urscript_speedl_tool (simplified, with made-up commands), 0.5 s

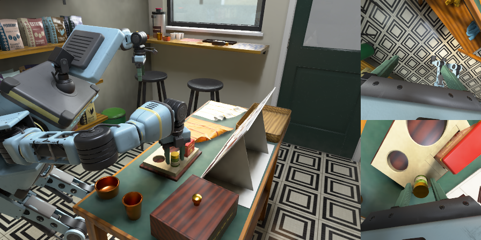R -18 550 783, 0 100 0, 90 0 43, 48. L -222 392 1377, 0 100 0, 0 0 -100, 110. Base. Camera 606, 0 44 90, 100 -1 0

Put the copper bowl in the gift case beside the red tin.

right: speedl(in_tool([-0.002, -0.030, -0.058, 0.00, 0.00, 0.00]), a=5)
right: rq_move(56)
left: speedl(in_tool([0.000, 0.000, 0.000, 0.00, 0.00, 0.00]), a=5)
left: rq_move(0)
set_base([0.000, 0.000, 0.000])
